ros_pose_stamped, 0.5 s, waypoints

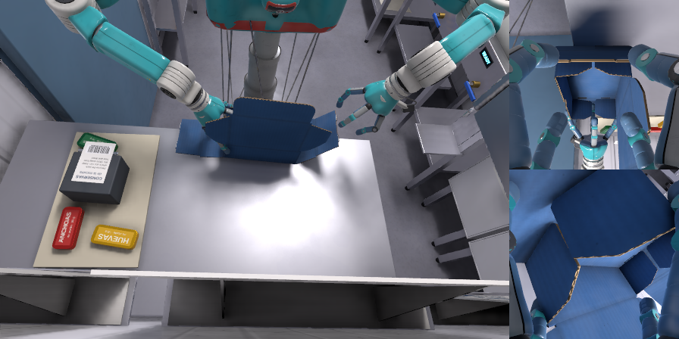R 430 -146 959, 7 58 -81, 12 80 59, 126, tips 0 -73 123, 73 0 123, 0 73 123, -72 0 123. L 465 170 1060, -4 -43 -90, 77 56 -30, 73, tips 0 43 123, 43 0 123, 0 -43 123, -43 0 123. Base. Camera 905 -158 1649, -44 10 -89, 6 99 8
right_pose: {position: {x: 0.4302, y: -0.1456, z: 0.9590}, orientation: {x: 0.068, y: 0.949, z: 0.309, w: 0.016}}
right_gripper: {position: 0.1261}
right_thumb: {thumb_x: 0.0000, thumb_y: -0.0733, thumb_z: 0.1226}
right_index: {index_x: 0.0727, index_y: 0.0000, index_z: 0.1230}
right_middle: {middle_x: 0.0000, middle_y: 0.0726, middle_z: 0.1231}
right_ring: {ring_x: -0.0723, ring_y: 0.0000, ring_z: 0.1233}
left_pose: {position: {x: 0.4654, y: 0.1703, z: 1.0600}, orientation: {x: 0.422, y: 0.879, z: -0.210, w: 0.075}}
left_gripper: {position: 0.0725}
left_thumb: {thumb_x: 0.0000, thumb_y: 0.0425, thumb_z: 0.1233}
left_index: {index_x: 0.0431, index_y: 0.0000, index_z: 0.1230}
left_middle: {middle_x: 0.0000, middle_y: -0.0434, middle_z: 0.1232}
left_ring: {ring_x: -0.0432, ring_y: 0.0000, ring_z: 0.1233}
base: {forward: 0.0000, left: 0.0000, turn_left: 0.000}

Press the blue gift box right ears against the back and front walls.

right_pose: {position: {x: 0.4295, y: -0.1457, z: 0.9493}, orientation: {x: 0.066, y: 0.946, z: 0.317, w: 0.012}}
right_thumb: {thumb_x: 0.0000, thumb_y: -0.0946, thumb_z: 0.1097}
right_index: {index_x: 0.0561, index_y: 0.0000, index_z: 0.1282}
right_middle: {middle_x: 0.0000, middle_y: 0.0727, middle_z: 0.1230}
right_ring: {ring_x: -0.0513, ring_y: 0.0000, ring_z: 0.1293}
left_pose: {position: {x: 0.4724, y: 0.2145, z: 1.0361}, orientation: {x: 0.406, y: 0.852, z: -0.310, w: 0.110}}
left_gripper: {position: 0.0731}
left_thumb: {thumb_x: 0.0000, thumb_y: 0.0430, thumb_z: 0.1235}
left_index: {index_x: 0.0425, index_y: 0.0000, index_z: 0.1230}
left_middle: {middle_x: 0.0000, middle_y: -0.0439, middle_z: 0.1239}
left_ring: {ring_x: -0.0428, ring_y: 0.0000, ring_z: 0.1225}
base: {forward: 0.0001, left: 0.0000, turn_left: -0.001}
